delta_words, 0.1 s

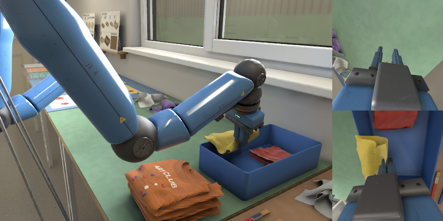R 219 331 704, 8 95 30, 55 21 -81, 6. L -248 362 991, 29 94 18, -79 34 -50, 30. Base. Camera 1209, 0 32 95, 100 0 0

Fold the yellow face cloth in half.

R up 5 away 1 tipright 1 close 2 L right 0 B500500500
